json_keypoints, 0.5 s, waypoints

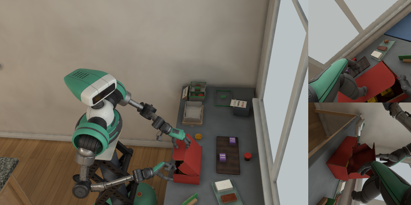R 440 -160 140, 87 -4 -48, 13 98 15, 55, tips 15 12 124, 24 82 125, 6 82 125, -10 41 65, -22 39 59. L 485 -15 222, 16 0 -99, -99 2 -16, 45, tips 15 -17 124, 23 -76 125, 6 -77 125, -10 -40 66, -21 -39 60. Base. Camera 658 -1231 1607, -19 75 -64, 98 17 -10
{"right": {"points": [335.2, -155.2, 197.6, 435.4, -196.4, 133.9, 444.8, -123.1, 145.1], "thumb": [14.8, 12.1, 124.3], "index": [24.0, 81.8, 125.5], "middle": [6.4, 81.9, 125.0], "ring": [-9.7, 40.9, 64.8], "little": [-21.5, 39.4, 58.7]}, "left": {"points": [465.0, -14.8, 340.8, 452.6, -14.6, 217.1, 516.4, -15.9, 227.6], "thumb": [15.2, -17.0, 124.3], "index": [23.4, -76.4, 125.2], "middle": [5.8, -76.9, 124.8], "ring": [-9.9, -40.2, 65.8], "little": [-21.4, -39.1, 59.7]}, "base": [0.0, 0.0, 0.000]}

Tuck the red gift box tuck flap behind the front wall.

{"right": {"points": [416.8, -195.0, 230.3, 484.9, -231.5, 131.1, 505.9, -161.5, 148.1], "thumb": [15.3, 12.7, 124.3], "index": [24.0, 81.9, 125.4], "middle": [6.3, 81.6, 125.3], "ring": [-9.8, 39.9, 65.8], "little": [-21.3, 39.4, 58.8]}, "left": {"points": [465.2, -14.7, 340.3, 452.7, -14.5, 216.6, 516.8, -15.8, 227.3], "thumb": [15.0, -16.4, 124.3], "index": [23.4, -75.9, 125.2], "ring": [-10.0, -40.2, 65.5], "little": [-20.8, -39.2, 59.6]}, "base": [0.0, -0.1, 0.000]}
